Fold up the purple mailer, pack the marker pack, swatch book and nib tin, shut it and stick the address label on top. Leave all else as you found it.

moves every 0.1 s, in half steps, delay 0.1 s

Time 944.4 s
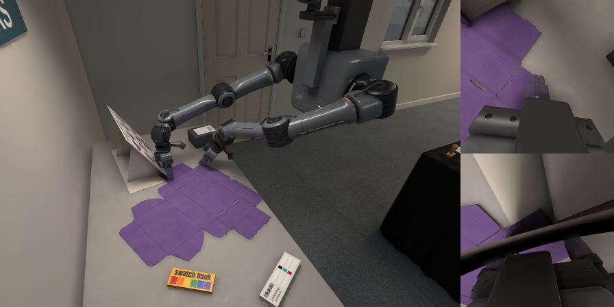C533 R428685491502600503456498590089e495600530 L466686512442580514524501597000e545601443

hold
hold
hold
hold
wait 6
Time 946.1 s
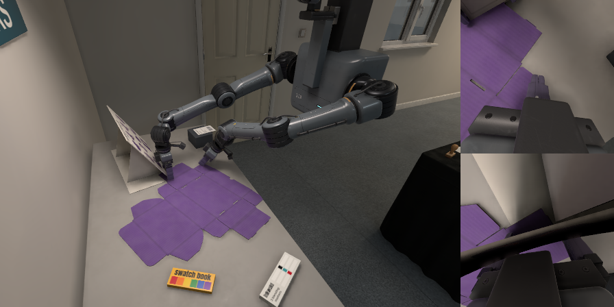C533 R428686491502600503456498590088e495600530 L466686512442580514524501597000e545601443

hold
hold
hold
hold
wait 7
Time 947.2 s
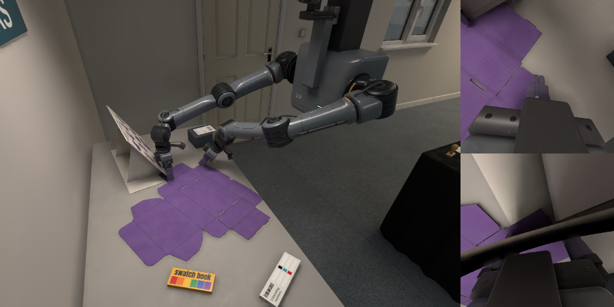C533 R428686492502600504456498590089e495601530 L466686512442580514524501597000e545601443

hold
hold
hold
hold
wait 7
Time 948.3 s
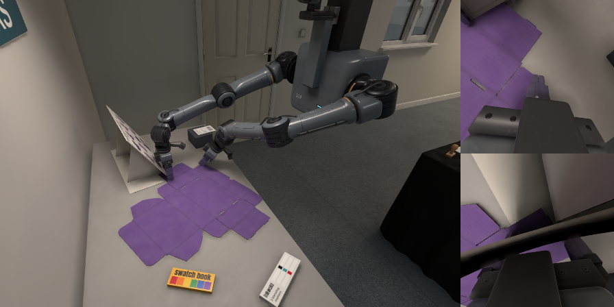C533 R428686492502600504456498590088e495601530 L466686512442580514524501597000e545601443

hold
hold
hold
hold
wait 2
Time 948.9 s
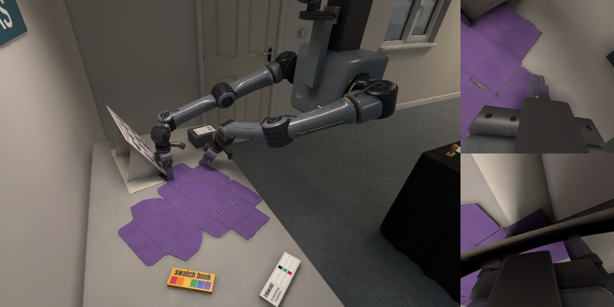C533 R428686492502600504456497590088e495601530 L466686512442580514524501597000e545601443

hold
hold
hold
hold
hold
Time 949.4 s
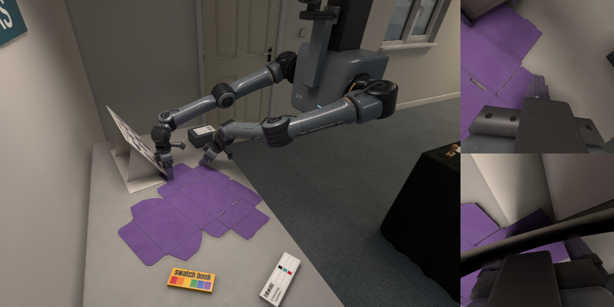C533 R428686492502600504456498590088e495601530 L466686512441580514524501597000e545601443

hold
hold
hold
hold
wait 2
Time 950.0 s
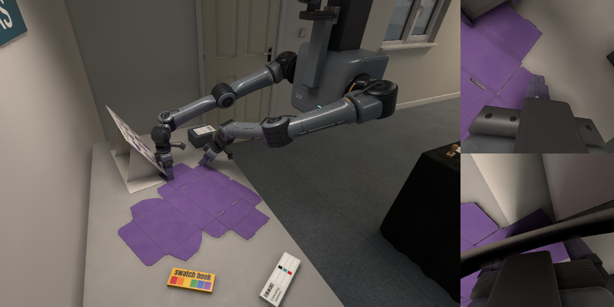C533 R428686492502600504456497590088e495601530 L466686512441580514524501597000e545601443

hold
hold
hold
hold
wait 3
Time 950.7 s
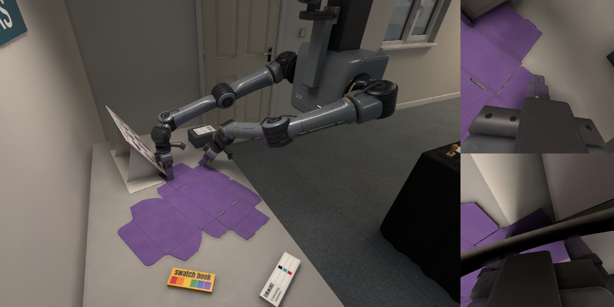C533 R428686492502600504456497590088e495601530 L466686512441580514524501597000e545601443

hold
hold
hold
hold
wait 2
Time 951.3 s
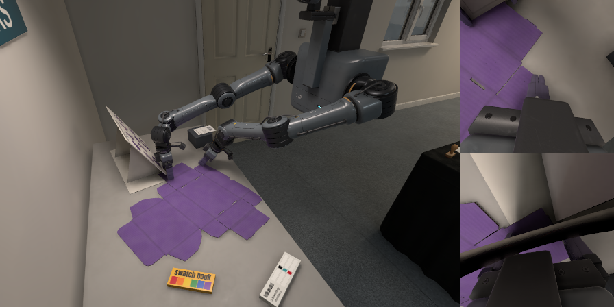C533 R428686492502600504456497590088e495601530 L466686512442580514524501597000e545602443

hold
hold
hold
hold
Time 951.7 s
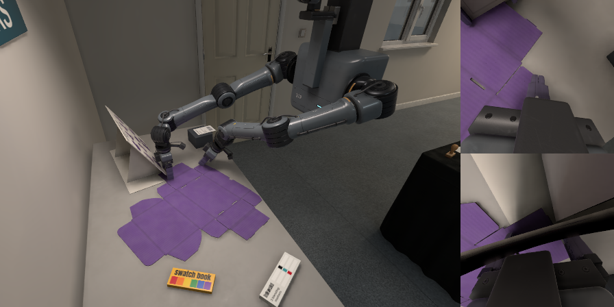C533 R428686492502600504456498590088e495601530 L466686512442580514524501597000e545601443

hold
hold
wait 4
R495504491492494502490
hold
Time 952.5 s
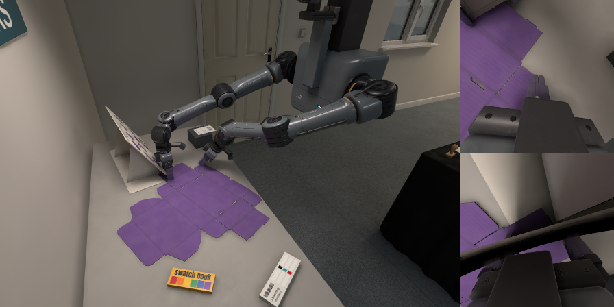C533 R428686492502600504456498590088e495601530 L466686512441580514524501597000e545601443

R494504489
Re503508505
R490504494493494504490 L527534504
hold
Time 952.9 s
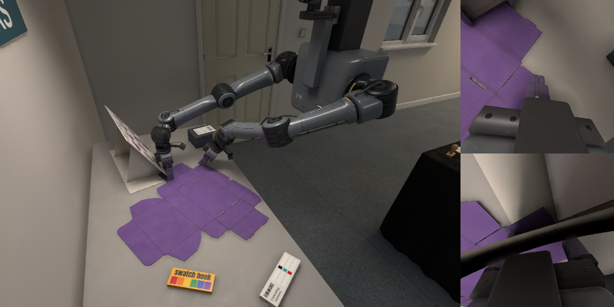C533 R428686491502600504455498589081e496601530 L466686512441580514524501597000e545601443

hold
R490506494
R489508492e502510504
R487508489493494504507e504512503
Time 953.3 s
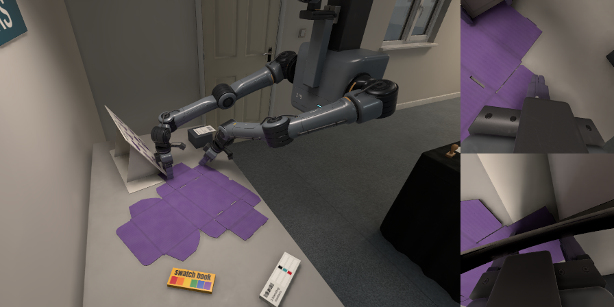C533 R428686491502600504455497589074e496601529 L466686512441580514524501597000e545601443

R487510484491492505500e504510498
Re503508501
R488508486
hold
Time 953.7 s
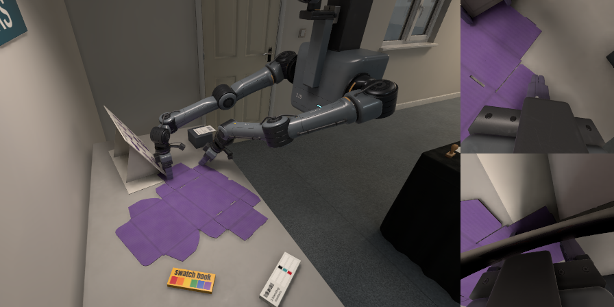C533 R427686491502600504455497589073e496602529 L466686512441580514524501597000e545601443

R491508487
hold
hold
hold
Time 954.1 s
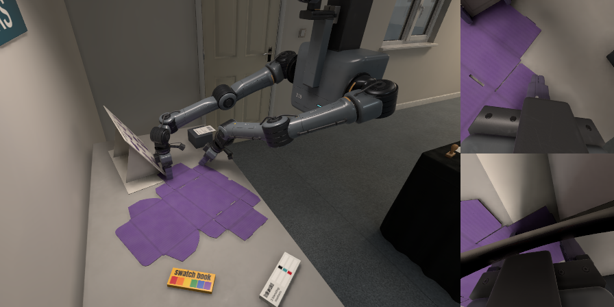C533 R427686491502600504455497589073e496602529 L466686512441580514524501597000e545601443

hold
hold
hold
hold
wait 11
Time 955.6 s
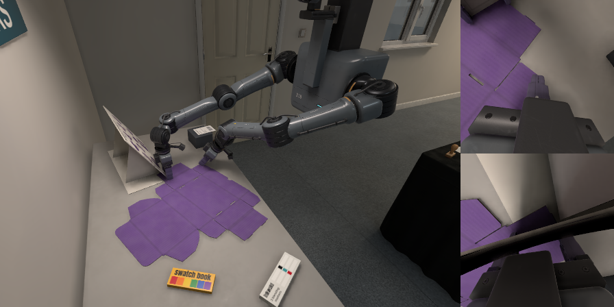C533 R427687491502600504455497589073e496603529 L466686512442580514524501597000e545601443

hold
hold
hold
hold
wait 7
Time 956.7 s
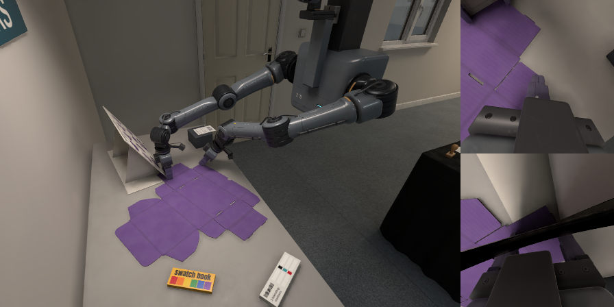C533 R427687490502600503454498589073e496603529 L466686512442580514524501597000e545601443

hold
hold
hold
hold
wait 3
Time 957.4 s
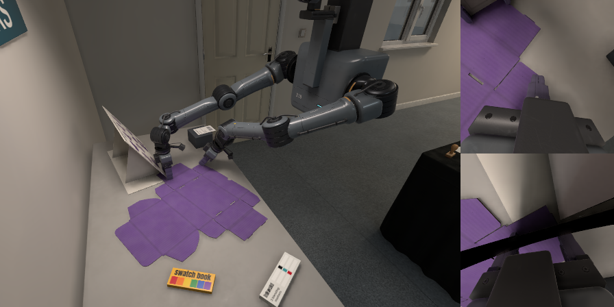C533 R427687490502600503454498589073e496603529 L466686512442580514524501597000e545601443

hold
hold
hold
hold
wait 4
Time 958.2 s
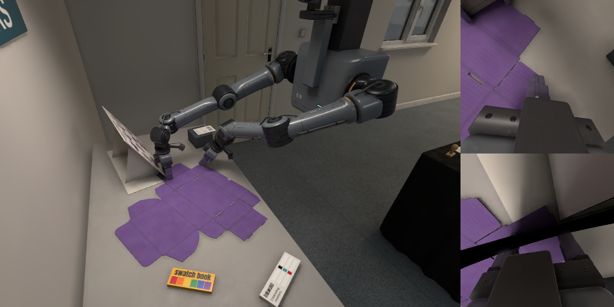C533 R427687490502600503454498589073e496603529 L466686512442580514524501597000e545601443

hold
hold
hold
hold
hold
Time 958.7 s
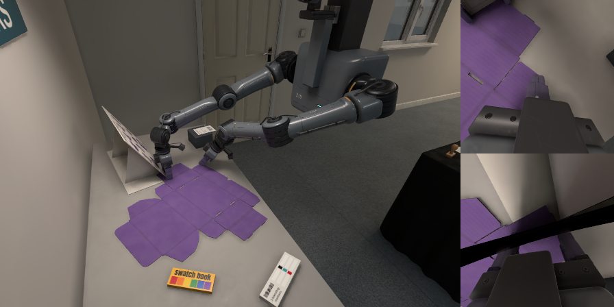C533 R427687490502600503454498589073e496603529 L466686512442580514524501597000e545601443

hold
hold
hold
hold
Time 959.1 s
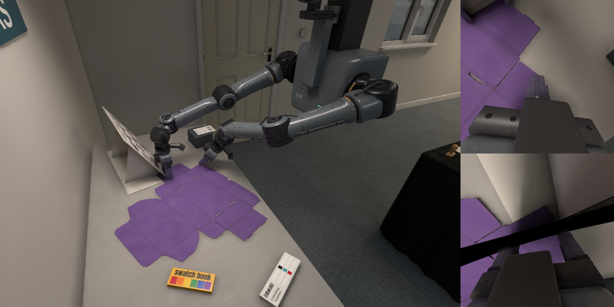C533 R427687490501600503454498589073e496603529 L466686512442580514524501597000e545601443

hold
hold
hold
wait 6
R491502487e500502500
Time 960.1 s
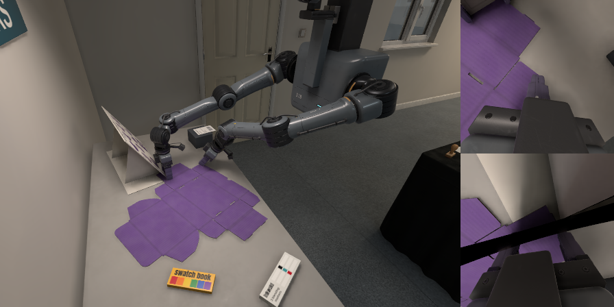C533 R427687490501600503454498589073e496603529 L466686512442580514524501597000e545601443

R490502485e501502497
Re501502497
R490504485493494504500
hold
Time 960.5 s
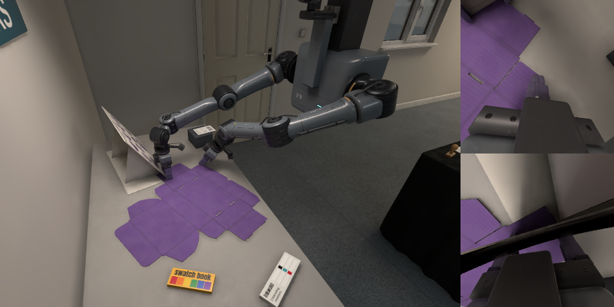C533 R427687490502600504454498589073e497603529 L466686512442580514524501597000e545601443

hold
hold
hold
hold
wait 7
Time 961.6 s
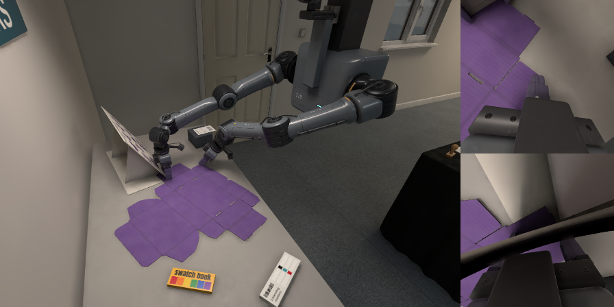C533 R427687490502600504454497589073e497602528 L466686512442580514524501597000e545601443

hold
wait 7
R493504488
hold
hold
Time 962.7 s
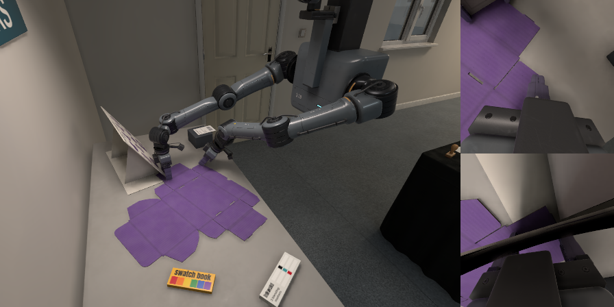C533 R426687490502600504454498589073e496602528 L466686512442580513524501597000e545601443

hold
hold
hold
hold
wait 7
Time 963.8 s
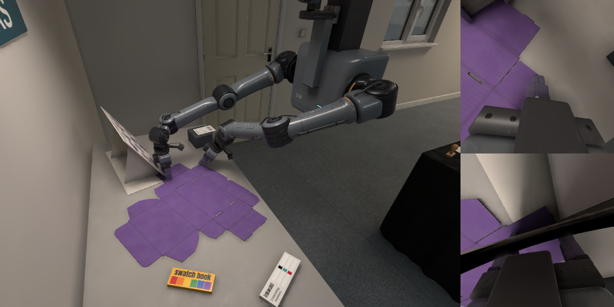C533 R426687490502600503454498589073e496602528 L466686512442580514524501597000e545601443

hold
hold
hold
hold
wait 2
